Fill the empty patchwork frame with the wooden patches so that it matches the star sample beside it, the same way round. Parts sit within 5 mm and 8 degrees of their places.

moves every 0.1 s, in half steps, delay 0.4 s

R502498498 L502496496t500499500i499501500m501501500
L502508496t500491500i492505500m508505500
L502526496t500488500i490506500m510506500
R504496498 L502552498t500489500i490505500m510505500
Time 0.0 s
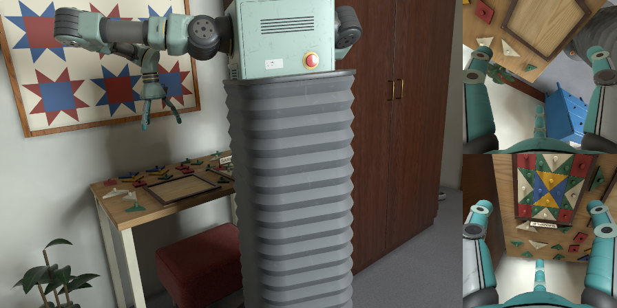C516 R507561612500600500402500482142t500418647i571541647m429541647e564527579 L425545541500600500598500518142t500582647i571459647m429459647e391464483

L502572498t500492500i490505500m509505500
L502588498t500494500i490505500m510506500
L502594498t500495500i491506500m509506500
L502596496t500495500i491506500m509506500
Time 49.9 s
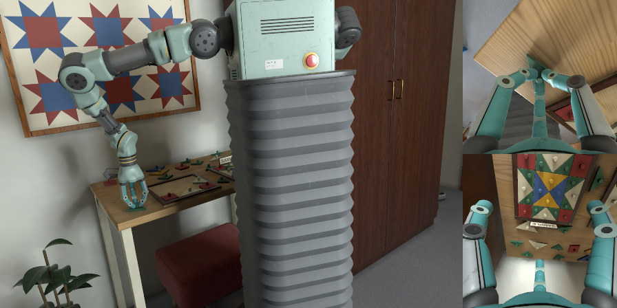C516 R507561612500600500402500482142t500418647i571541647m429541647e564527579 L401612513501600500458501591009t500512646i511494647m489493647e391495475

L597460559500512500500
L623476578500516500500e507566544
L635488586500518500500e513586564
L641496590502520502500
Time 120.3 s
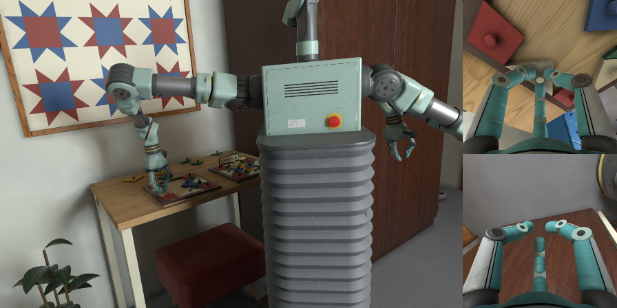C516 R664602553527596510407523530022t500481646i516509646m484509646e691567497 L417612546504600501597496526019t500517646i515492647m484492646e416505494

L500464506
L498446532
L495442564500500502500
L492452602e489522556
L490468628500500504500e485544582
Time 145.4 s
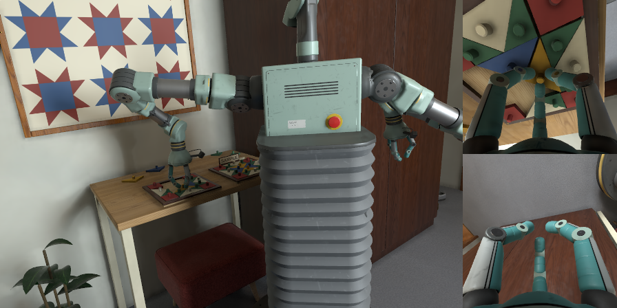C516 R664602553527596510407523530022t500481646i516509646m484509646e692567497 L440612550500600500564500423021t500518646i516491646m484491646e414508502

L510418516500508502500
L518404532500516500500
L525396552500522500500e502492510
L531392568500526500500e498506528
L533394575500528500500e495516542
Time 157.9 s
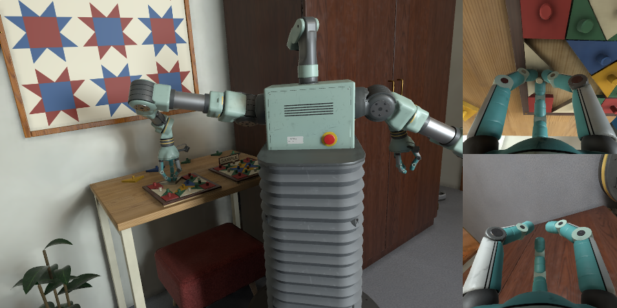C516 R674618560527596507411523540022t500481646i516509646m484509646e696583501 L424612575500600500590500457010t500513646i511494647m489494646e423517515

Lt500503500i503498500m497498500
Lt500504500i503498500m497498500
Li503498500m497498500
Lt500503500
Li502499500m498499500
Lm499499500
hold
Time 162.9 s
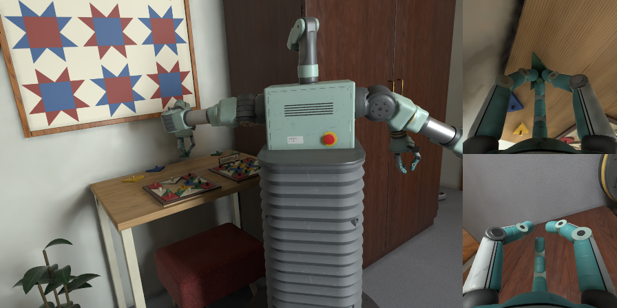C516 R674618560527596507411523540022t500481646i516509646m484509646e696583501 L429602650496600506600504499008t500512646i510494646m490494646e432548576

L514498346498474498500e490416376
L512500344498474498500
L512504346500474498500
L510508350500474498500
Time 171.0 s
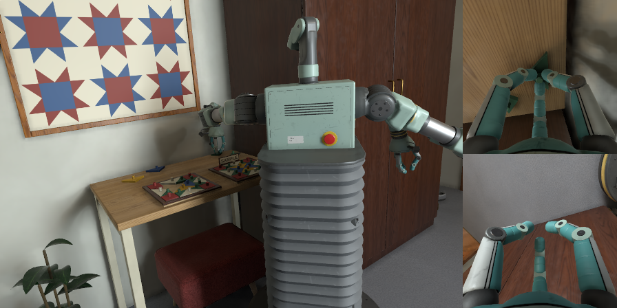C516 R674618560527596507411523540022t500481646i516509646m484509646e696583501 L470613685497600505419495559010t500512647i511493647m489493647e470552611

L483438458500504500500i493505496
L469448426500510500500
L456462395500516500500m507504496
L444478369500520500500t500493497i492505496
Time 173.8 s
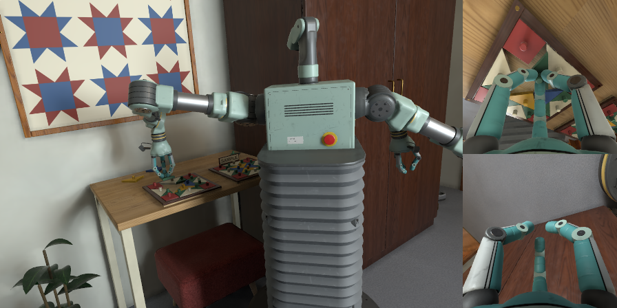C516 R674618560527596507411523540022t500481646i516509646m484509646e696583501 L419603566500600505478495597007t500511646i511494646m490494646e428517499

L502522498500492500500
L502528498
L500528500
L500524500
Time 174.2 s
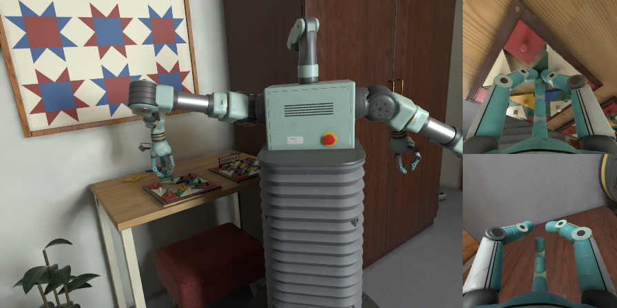C516 R674618560527596507411523540022t500481646i516509646m484509646e696583501 L419604566500600506478495597007t500511646i511494646m490494646e428517499

L500518500
L498514500
L496510502
L494506502
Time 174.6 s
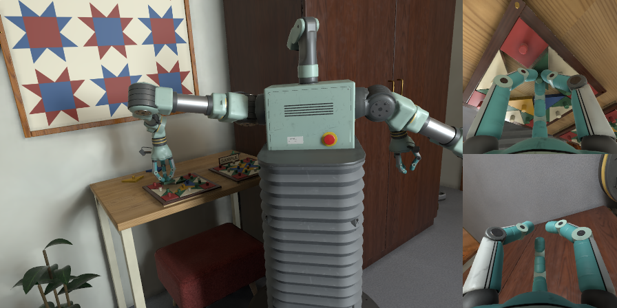C516 R674618560527596507411523540022t500481646i516509646m484509646e696583501 L419609566500600505475495597007t500511646i511494646m490494646e427519500

L494504502
hold
hold
hold
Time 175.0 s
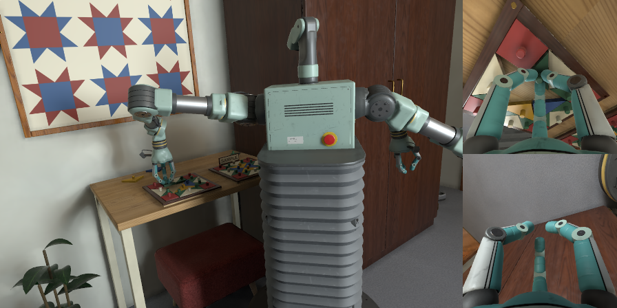C516 R674618560527596507411523540022t500481646i516509646m484509646e696583501 L418611566500600505475495597007t500511646i511494646m490494646e426521501

L500498496
Lt500494498i492505496m508504496
Lt500498499i497502499m503501499
L500496496t500501500i501500500m499500500
Lt500502500i502499500m498499500
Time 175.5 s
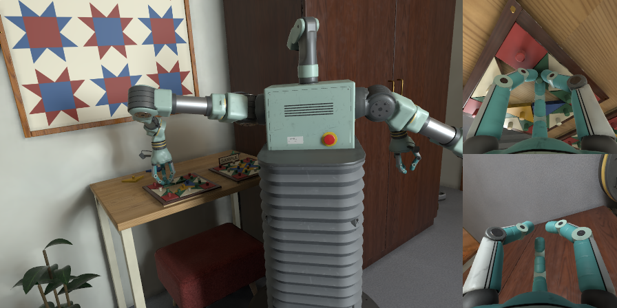C516 R674618560527596507411523540022t500481646i516509646m484509646e696583501 L418612567500600505475495597007t500511646i511494646m490494646e426521502

Lt500503500i503498500m497498500
Lt500504500i503498500m497498500
Lt500505500i503498500m497498500
Lm497498500
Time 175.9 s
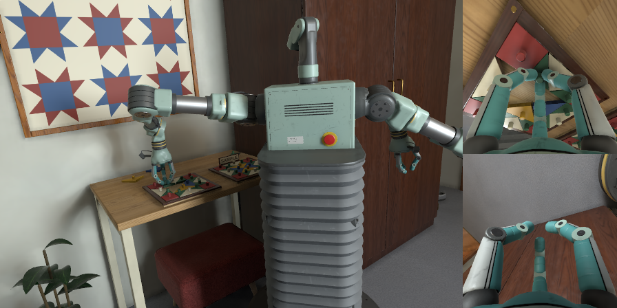C516 R674618560527596507411523540022t500481646i516509646m484509646e696583501 L418612566500600505475495597010t500513647i512493646m488494646e426521501

hold
hold
hold
hold
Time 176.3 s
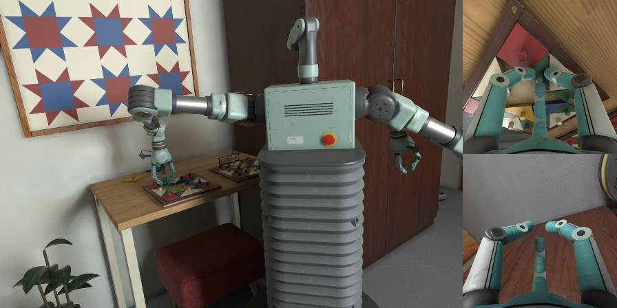C516 R674618560527596507411523540022t500481646i516509646m484509646e696583501 L418612566500600505475495597019t500518647i515491646m485492646e426521501

L500480500
L504464506500498500500e504490494
L522446528500490500500e500486510
L541442557500484500500e491490536
L563452591498476500500i501500500e477502572
L576466613498472500500
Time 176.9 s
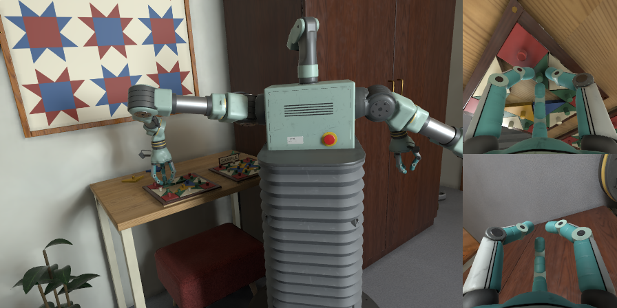C516 R674618560527596507411523540022t500481646i516509646m484509646e696583501 L417610567500600505475495597021t500519647i516491646m484491646e426520501

L586482625498470500500
L590492629498470500500
L592496629500468498500
L592496629500468498500e492562646
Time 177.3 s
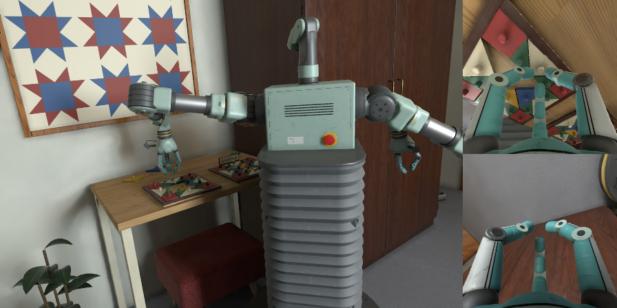C516 R674618560527596507411523540022t500481646i516509646m484509646e696583501 L424602577500600505466495594022t500519647i516491646m484491646e425519506

L590496629500468498500
L590496631500468500500
L590498629498468500500
L592498629498468500500
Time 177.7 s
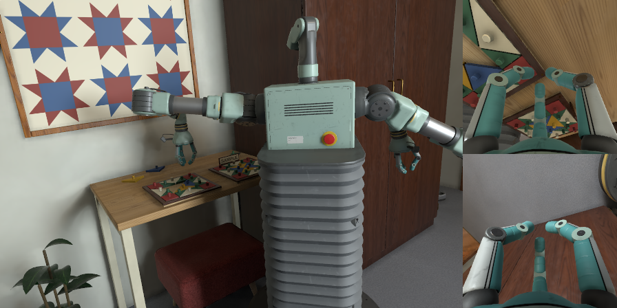C516 R674618560527596507411523540022t500481646i516509646m484509646e695583501 L439601599499600504450497586022t500519647i517491646m484491646e420524528

L592498629498470500500
L592496629500470500500
L592496629500470498500
L590496629500468498500
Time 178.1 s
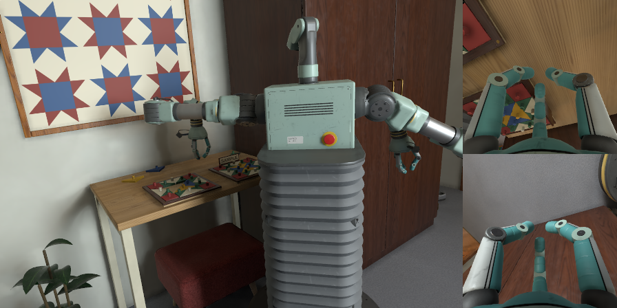C516 R674618560527596507411523540022t500481646i516509646m484509646e696583501 L454601621499600502434498575022t500519647i517491646m484491646e422536554

L590498629500468500500
L590502629500470500500
L588504625500470500500
L582508617500472500500
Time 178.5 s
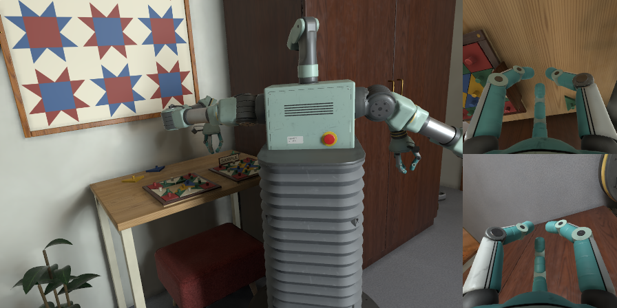C516 R674618560528596507411523540022t500481646i516509646m484509646e696583501 L469601643500600501422499563022t500519647i517491646m484491646e433547579

L567508593502478500500
L549506567502484500500
L525504536
L510500516
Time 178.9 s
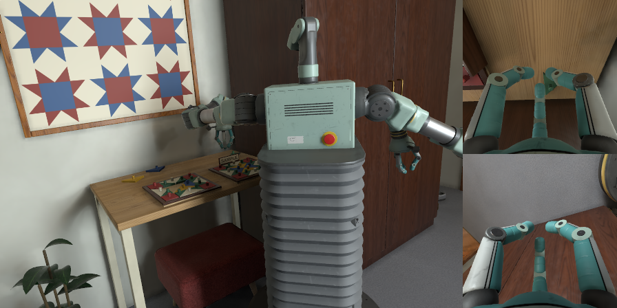C516 R674618560527596507411523540022t500481646i516509646m484509646e696583501 L484602665500600500412500547022t500519647i517491646m484491646e452551600

hold
hold
hold
L502516498
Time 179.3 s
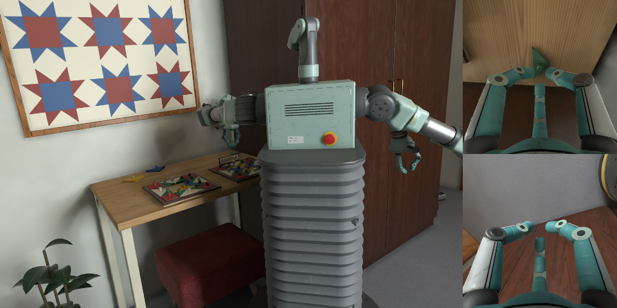C516 R674618560527596507411523540022t500481646i516509646m484509646e696583501 L492603677500600500408500539022t500519647i517491646m484491646e467551611

L502532496
L502548496
L500548498t500495500i497501500m503502500
L500538498i496502500m504502500
L500524498t500495500m504502500
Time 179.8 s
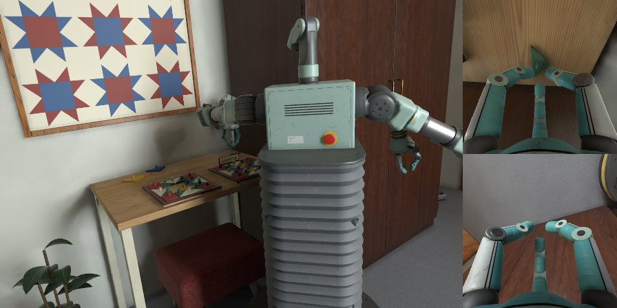C516 R674618560527596507411523540022t500481646i516509646m484509646e696583501 L492604677500600500408500539022t500519647i517491646m484491646e468552611

L500512498t500495500i496502500m504502500
Lt500495500i496502500m504502500
Lt500494500i496502500m504502500
L500496496t500498499i498501499m502501499
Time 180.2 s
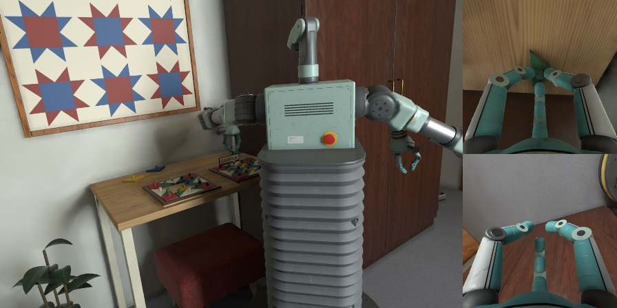C516 R674618560527596507411523540022t500481646i516509646m484509646e696583501 L493612677500600500408500539016t500515647i515492646m486492646e469556610

L500484496t500495497i494504496m506504496
L498466494t500492495i490506493m510506493
L490444486t500491495i489507493m511507493
L480436470500502500500i490506494m510506494
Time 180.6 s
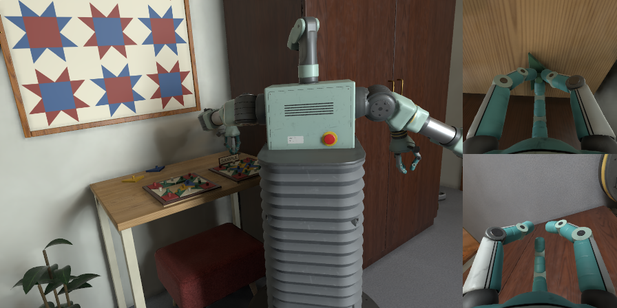C516 R674618560527596507411523540022t500481646i516509646m484509646e696583501 L493613677500600500408500539009t500511648i512493647m489493647e469556610

L461442437500510500500t500492496
L441456405500518500500
L424474379500524500500
L418488367498526500500
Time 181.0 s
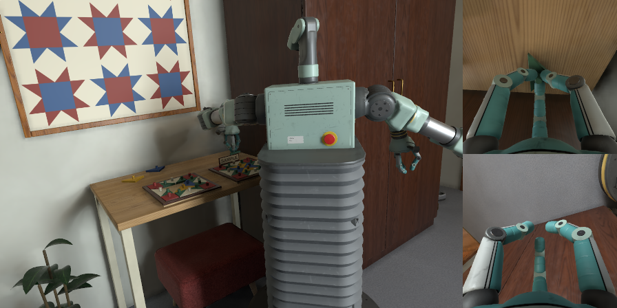C516 R674618560527596507411523540022t500481646i516509646m484509646e696583501 L492609677500600500408500539007t500510646i511493646m489494646e468554610

L414494361498528500500
L414496361498528500500
L414496361498530500500
L414496361500530500500
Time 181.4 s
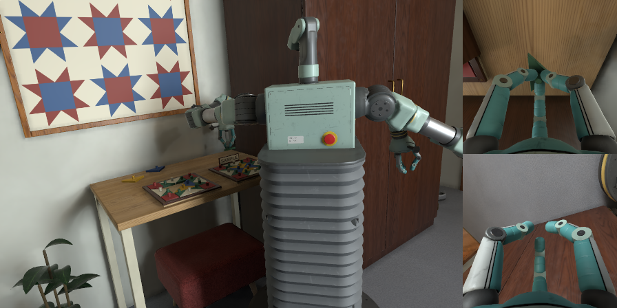C516 R674618560527596507411523540022t500481646i516509646m484509646e696583501 L484601664500600501411499546007t500510646i511493646m489494646e452551600

L414496361500530500500
L414498359500528500500
L416498361498528498500
L416498361498528498500e468424352
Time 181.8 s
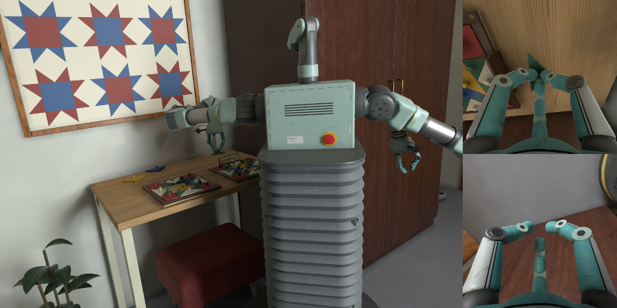C516 R674618560527596507411523540022t500481646i516509646m484509646e696583501 L468601638500600501422499562007t500510646i511493646m489494646e430545574

L416496361498530500500
L416496361500530500500
L416496361500530500500
L416498361500528500500e518442356
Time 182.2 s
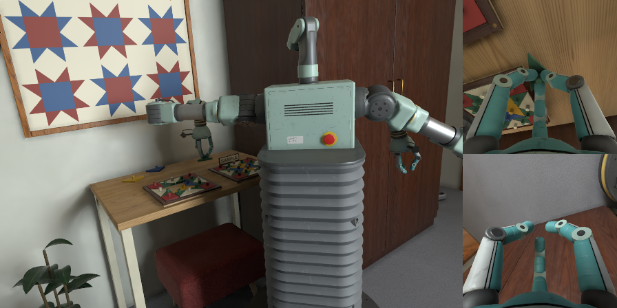C516 R674618560527596507411523540022t500481646i516509646m484509646e696583501 L455601617500600501432499573007t500510646i511493646m489494646e422536555

L414500361498528500500e526452360
L414502361498528500500e534462368
L418506365500528500500e538470383
L424508373500526500500e540474395
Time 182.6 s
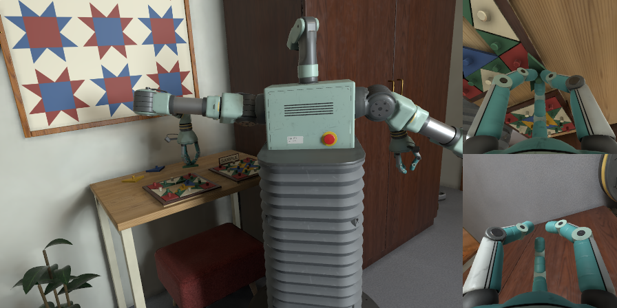C516 R674618560527596507411523540022t500481646i516509646m484509646e696583501 L439601591500600501447499585007t500510646i511493646m489494646e421520523

L438510397500522500500e533482420
L453508423e525490446
L473504456500508502500
hold
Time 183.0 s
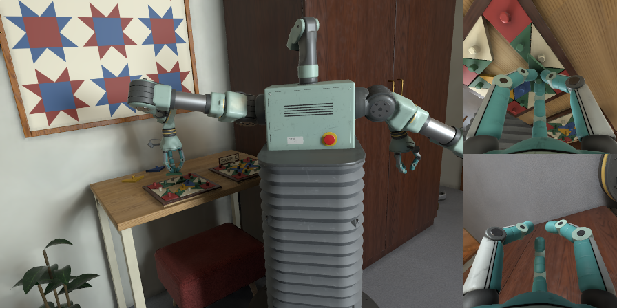C516 R674618560527596507411523540022t500481646i516509646m484509646e696583501 L426602571500600500460500592007t500510646i511493646m489494646e426516506

hold
hold
Lm510505495
hold
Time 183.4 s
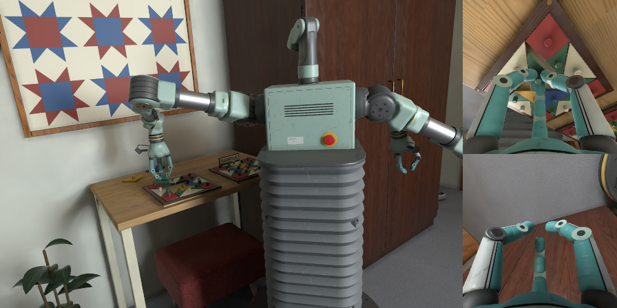C516 R674618560527596507411523540022t500481646i516509646m484509646e696583501 L417603557500600501469500595007t500510646i511493646m489494646e431514495

L502504500
L502518502
L502528502
L500532500
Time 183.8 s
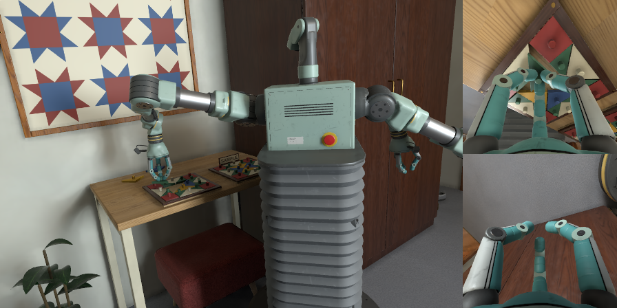C516 R674618560527596507411523540022t500481646i516509646m484509646e696583501 L417604556500600500470499595007t500510646i511493646m489494646e431513494

L500528498
L500522498
L498516498
L494510498
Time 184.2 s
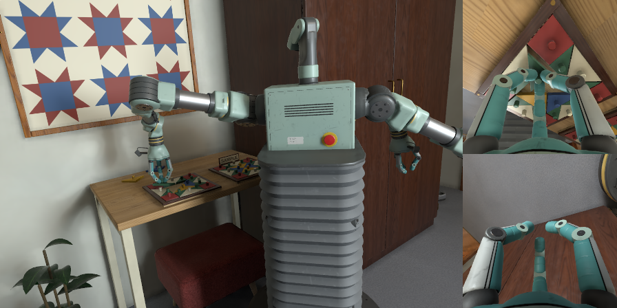C516 R674618560527596507411523540022t500481646i516509646m484509646e696583501 L417607557500600500470499595007t500510646i511493646m489494646e430515495

L492508496
L492506496
L494502496
L496500498
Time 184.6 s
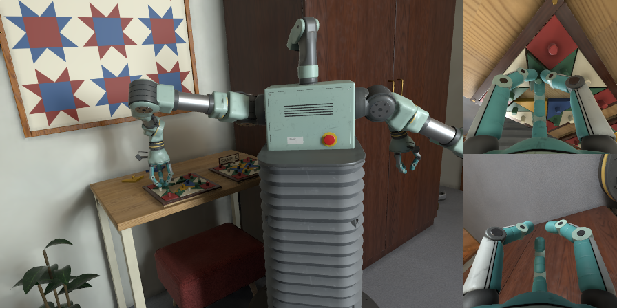C516 R674618560527596507411523540022t500481646i516509646m484509646e696583501 L417611556500600500470499595007t500510646i511493646m489494646e429517496

hold
hold
L500498498t500494497i492504496m508504496
L500496498t500498499i497501499m503501499
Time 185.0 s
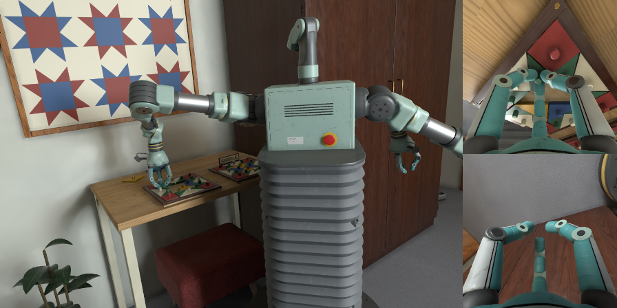C516 R674618560527596507411523540022t500481646i516509646m484509646e696583501 L416612556500600500470499595007t500509646i511493646m489493646e429518497

Lt500501500i501500500m499500500
Lt500502500i502499500m498499500
Lt500503500i503499500m497498500
Lt500504500i503498500m497498500
Lt500507500i504498500m496498500
Li502499500
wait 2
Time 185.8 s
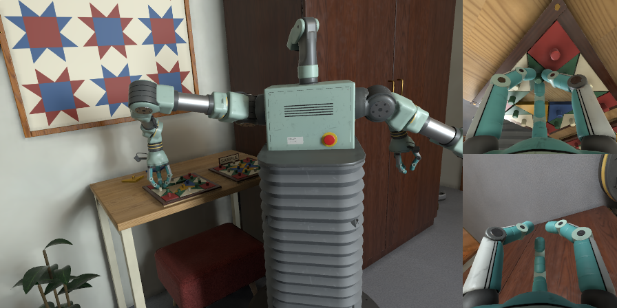C516 R674618560527596507411523540022t500481646i516509646m484509646e696583501 L415612556500600500470499595015t500513647i514492646m486491646e429517497

hold
L498480500500498500500
L494464504500496500500
L476448522500488500500
L455444543500478500500e490492532
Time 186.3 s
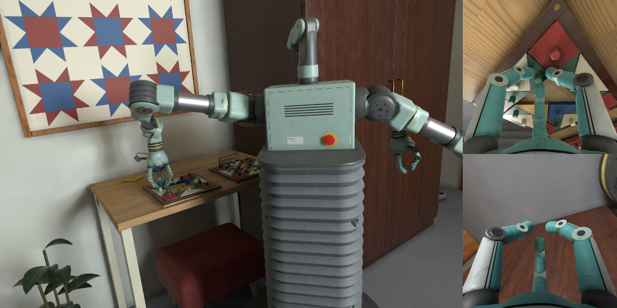C516 R674618560527596507411523540022t500481646i516509646m484509646e696583501 L415612556500600500470499595022t500519647i516490646m484490646e429517497

L431452569500466498500e477502560
L415466587500460498500e469516582
L405482597500456500500e464526603
L401492599500456500500e466534614
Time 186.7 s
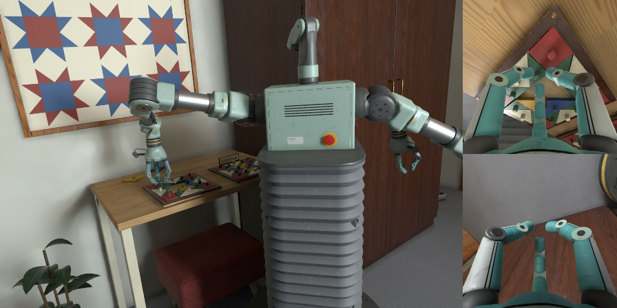C516 R674618560527596507411523540022t500481646i516509646m484509646e696583501 L413606558499600500466499594022t500519647i516490646m483490646e429515497

L399498598500456500500e472540622
L401502599500456500500e478548630
L403508597500456502500
L409510591500458502500
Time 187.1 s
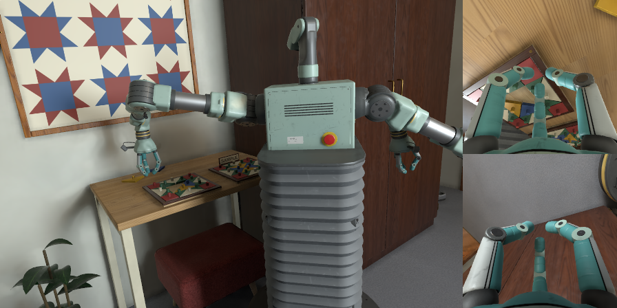C516 R674618560527596507411523540022t500481646i516509646m484509646e696583501 L399601572500600500445500584022t500519647i516490646m483490646e425517509

L425510573500468502500
L445506551500478502500
L470502526
L486498510502494502500
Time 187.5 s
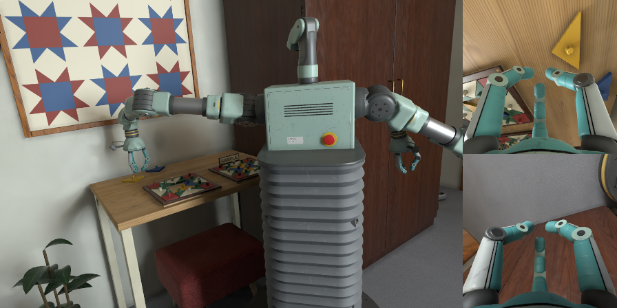C516 R674618560527596507411523540022t500481646i516509646m484509646e696583501 L380602591501600500424501565022t500519647i516490646m483490646e420527537

hold
hold
hold
hold
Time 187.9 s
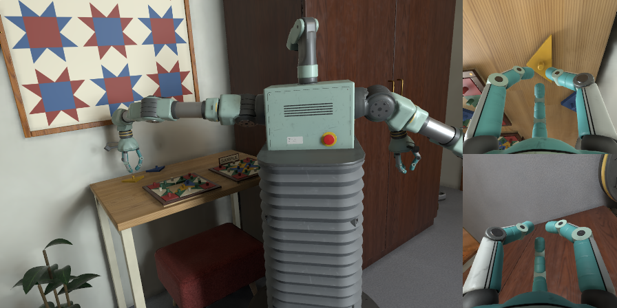C516 R674618560528596507411523540022t500481646i516509646m484509646e696583501 L373604598501600500418501557022t500519647i516490646m483490646e421533548

L502516498
L502532498
L502544498
L502544498t500496500i497502500m503502500
L502536498t500495500i496502500m504503500
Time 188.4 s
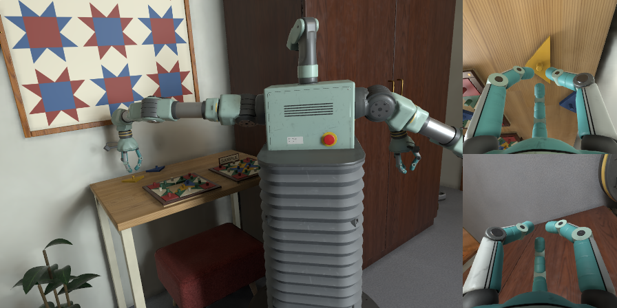C516 R674618560528596507411523540022t500481646i516509646m484509646e696583501 L373604598501600500418500557022t500519647i516490646m483490646e421533549

L502524498t500495500i496502500
Lt500495500i496502500m504503500
Lt500495500i496502500m504502500
Lt500495500i498501500m504502500
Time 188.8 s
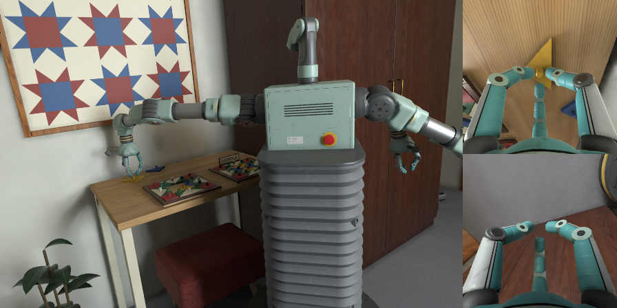C516 R674618560528596507411523540022t500481646i516509646m484509646e696583501 L373610599501600500418501557021t500518647i516491646m484490646e421535550

L502496498t500499499i498501499m502501499
L502484498t500496497i494504496m506503496
L504466496t500492496i490507494m510506494
L520444486t500491496i489507494m511506494
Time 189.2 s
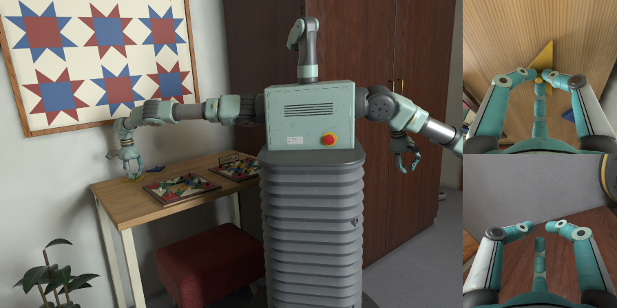C516 R674618560527596507411523540022t500481646i516509646m484509646e696583501 L373613599500600500418500557010t500512647i512493647m488494647e422536551

L540434475
L569440457500498500500e491444404
L591454443
L609472432500496500500
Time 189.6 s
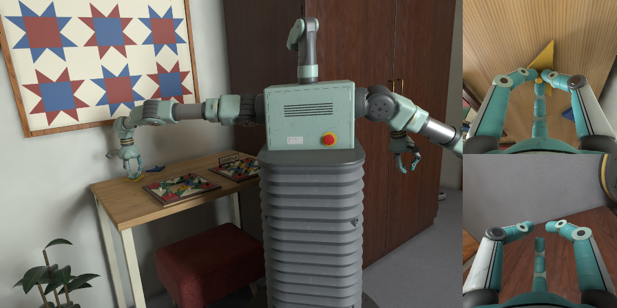C516 R674618560528596507411523540022t500481646i516509646m484509646e696583501 L373612599501600500418500557008t500511646i511494646m489494646e421535551

L619486426
L625494426500496500500e516460394
L627498426e517472404
L625502426500496498500
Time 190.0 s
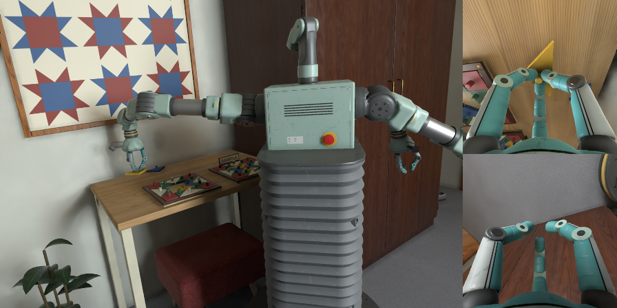C516 R674618560528596507411523540022t500481646i516509646m484509646e696583501 L382602593500600500417500556007t500511646i511494646m490494646e420526536

L625504426
L621508426500496498500
L615508430e523488436
L595508441e517498450
